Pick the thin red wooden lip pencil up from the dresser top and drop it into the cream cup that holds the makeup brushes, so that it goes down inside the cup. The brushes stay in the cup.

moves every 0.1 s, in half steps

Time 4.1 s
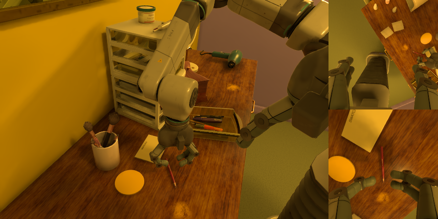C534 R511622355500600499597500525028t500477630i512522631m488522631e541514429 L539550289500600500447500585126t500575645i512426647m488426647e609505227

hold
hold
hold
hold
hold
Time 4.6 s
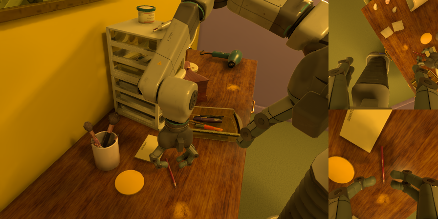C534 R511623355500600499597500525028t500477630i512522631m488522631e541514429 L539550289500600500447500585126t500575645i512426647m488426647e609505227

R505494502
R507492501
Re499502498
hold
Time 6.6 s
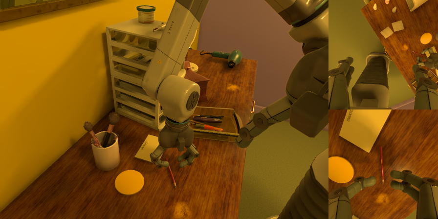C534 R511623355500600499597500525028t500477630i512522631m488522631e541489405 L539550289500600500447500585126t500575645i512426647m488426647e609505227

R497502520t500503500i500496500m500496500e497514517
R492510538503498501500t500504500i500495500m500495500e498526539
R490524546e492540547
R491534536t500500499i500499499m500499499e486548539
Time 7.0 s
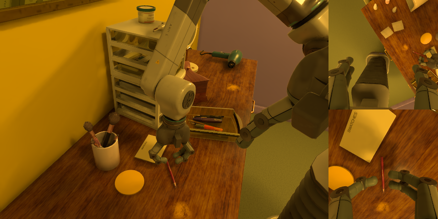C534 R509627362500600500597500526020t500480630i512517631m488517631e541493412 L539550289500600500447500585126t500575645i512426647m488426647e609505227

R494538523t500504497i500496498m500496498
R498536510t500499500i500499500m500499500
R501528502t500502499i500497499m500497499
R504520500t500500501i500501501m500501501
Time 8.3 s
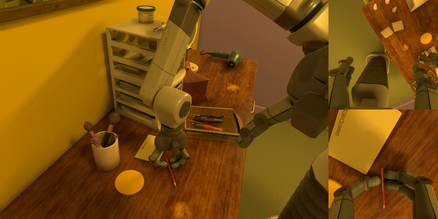C534 R509635364500600500597500526008t500487629i512512630m488512630e537500412 L539550289500600500447500585126t500575645i512426647m488426647e609505227

Rt500503500i500496500m500496500
Rt500503500i500496500m500496500
Rt500498500i500501500m500498500
Rt500500499i500499499m500500499
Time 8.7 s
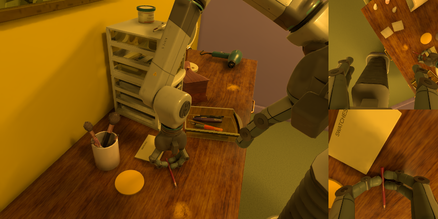C534 R509635364500600500597500526003t500488629i512509630m488508630e537500412 L539550289500600500447500585126t500575645i512426647m488426647e609505227

Rt500502498i500498499m500499499
R502498499
hold
hold
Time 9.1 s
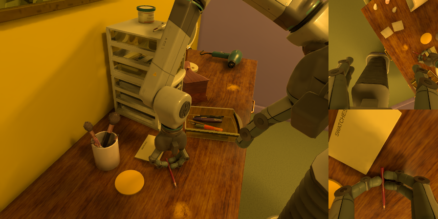C534 R509635364500600500597500526003t500489628i512508630m488509630e537500412 L539550289500600500447500585126t500575645i512426647m488426647e609505227

R502490499
R502482499t500502500
R502472499m500498500
R504464498503500501500
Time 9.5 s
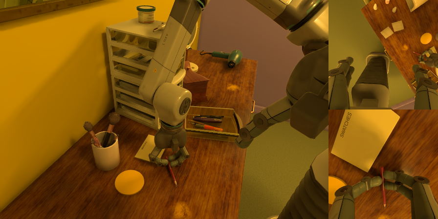C534 R509631364500600500597500525002t500489629i512508630m488508630e538499413 L539550289500600500447500585126t500575645i512426647m488426647e609505227

R502454499507498505500t500502499i500498499e513478500
R500448500514494511500t500503499m500498499e513474491
R495442498522490516500e511468477
R489442497527486518500e507464461
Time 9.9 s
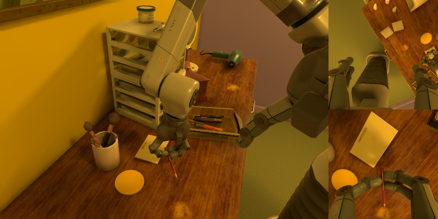C534 R507621364491599512595505531002t500489629i512508630m488508630e542492412 L539550289500600500447500585126t500575645i512426647m488426647e609505227

R485442497530486519500e506466454
R484444499531486520500e503474458
R479444499531486520500e502482468
R476444501531486520500e496490475
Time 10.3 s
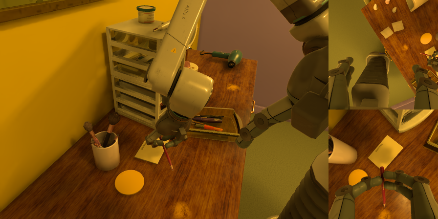C534 R503610364476592530590510542002t500489629i512508630m488508630e544486405 L539550289500600500447500585126t500575645i512426647m488426647e609505227

R474448502531486520500e494496474
R471446501530486523500e494496471
R470450499531484522500e491502473
R470450499531486520500e486510480
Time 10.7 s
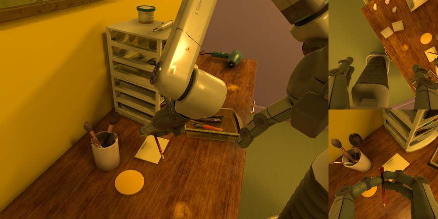C534 R496600365458579545583513554002t500489629i512508630m488508630e543485400 L539550289500600500447500585126t500575645i512426647m488426647e609505227

R469452500531486520500e484514486
R465452502530486523500e482516487
R466456504531484522500e480522488
R463456503531486520500e479522490
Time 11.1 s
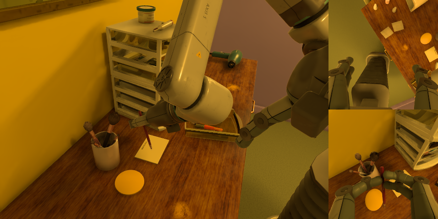C534 R488590366443561555575512565002t500489629i512508630m488508630e540488399 L539550289500600500447500585126t500575645i512426647m488426647e609505227

R463458503531486520500e478526491
R461458502530486523500e478526493
R459462503530484523500e479528495
R457466504529486521500e479532495
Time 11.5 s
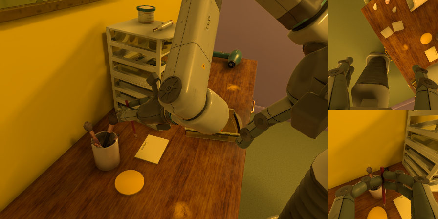C534 R479582367429539559566508574002t500489629i512508630m488508630e536493398 L539550289500600500447500585126t500575645i512426647m488426647e609505227

R453468504531486520500e481528489
R453472504531486520500e483522484
R449478501525486519500e482526487
R449488501519490515500e480532492
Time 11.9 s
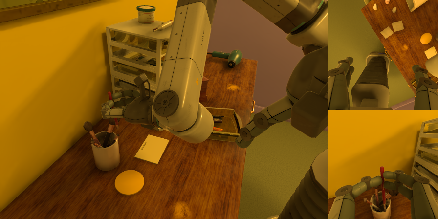C534 R467577367420518558559501581002t500489629i512508630m488508630e533498397 L539550289500600500447500585126t500575645i512426647m488426647e609505227

R456510502512494510500e480532488
R467524501e482530482
R481518498
R495504498
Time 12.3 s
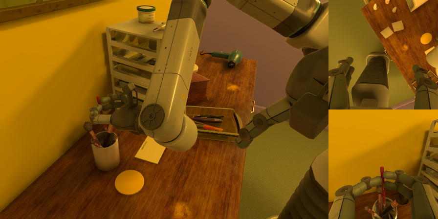C534 R461581368419514557558500582002t500489629i512508630m488508630e530503395 L539550289500600500447500585126t500575645i512426647m488426647e609505227

hold
hold
hold
hold
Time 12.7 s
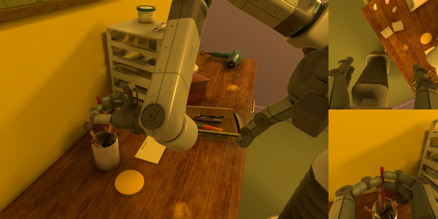C534 R461581368419514557557500582002t500489629i512508630m488508630e530503395 L539550289500600500447500585126t500575645i512426647m488426647e609505227

R504516498
R507534496
R509548495499500498500
R508552494
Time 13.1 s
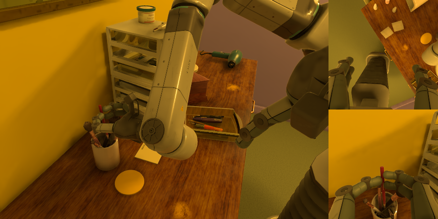C534 R462589367419515557558500582002t500489629i512508630m488508630e528506392 L539550289500600500447500585126t500575645i512426647m488426647e609505227

R509550495
R509542495
R507532496
R507522496i500499500
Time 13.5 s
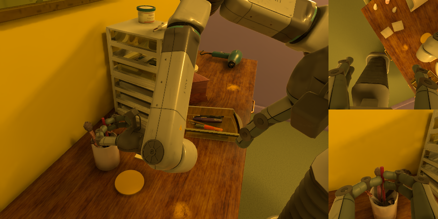C534 R463598366419515557558500582002t500489629i512508630m488508630e525512388 L539550289500600500447500585126t500575645i512426647m488426647e609505227

R506510499t500501500m500499500
Rt500499500i500501500m500501500
Rt500498500m500502500
R502496499t500497500i500503500m500503500
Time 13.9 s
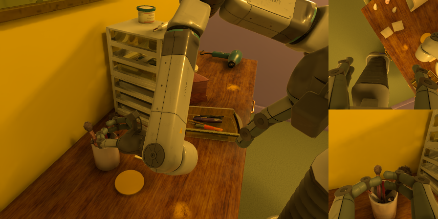C534 R463599366419515557557500582004t500488629i512509630m488509630e525513387 L539550289500600500447500585126t500575645i512426647m488426647e609505227

Rt500494500i500507500m500507500
hold
Rt500497500
hold
hold
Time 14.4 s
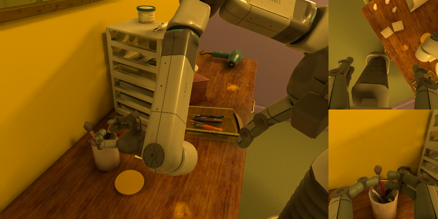C534 R463599366419515557557500582016t500483630i512515630m488516630e525513387 L539550289500600500447500585126t500575645i512426647m488426647e609505227

hold
hold
R501476502
R499456503
R497436504
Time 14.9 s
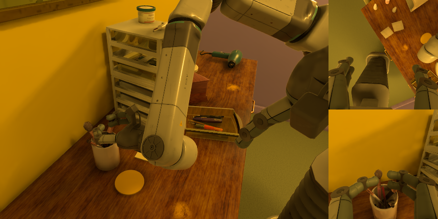C534 R462594366419515557557500582016t500483630i512515630m488516630e526511389 L539550289500600500447500585126t500575645i512426647m488426647e609505227

R501428502t500498500i500503500m500503500e516466528
R513422491t500492500i500508500m500508500e518464522
R530428480t500491500i500509500m500509500e517466511
R546446467
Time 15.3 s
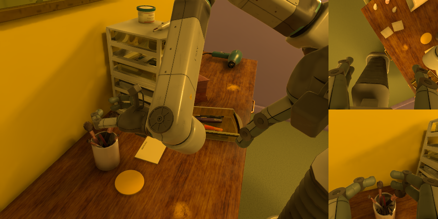C534 R466579364419515557557500582030t500475629i512523630m488523630e530502394 L539550289500600500447500585126t500575645i512426647m488426647e609505227

R555466463
R553482464t500499500
R543488469
R526494485
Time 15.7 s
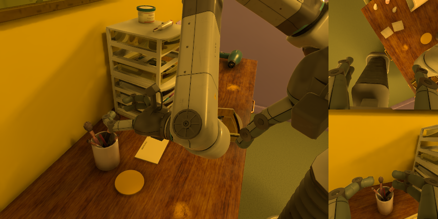C534 R475576357419515557557500582034t500474629i512525630m488525630e531499390 L539550289500600500447500585126t500575645i512426647m488426647e609505227

R512494494
R504496500
hold
hold
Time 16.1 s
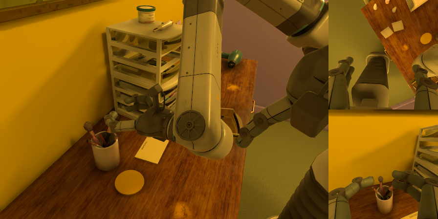C534 R476576357419515557557500582034t500474629i512525630m488525630e531499389 L539550289500600500447500585126t500575645i512426647m488426647e609505227

hold
hold
hold
hold
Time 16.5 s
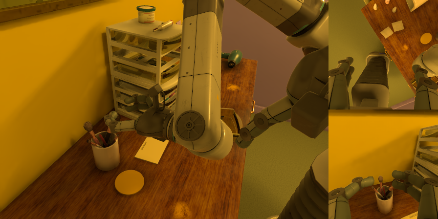C534 R476576357419515557557500582034t500474629i512525630m488525630e531499389 L539550289500600500447500585126t500575645i512426647m488426647e609505227

hold
hold
hold
hold
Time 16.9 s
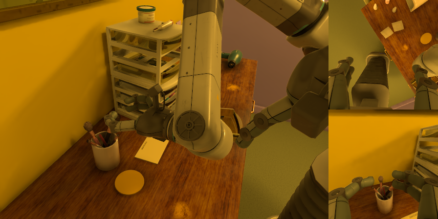C534 R476576357419515557557500582034t500474629i512525630m488525630e531499389 L539550289500600500447500585126t500575645i512426647m488426647e609505227

done
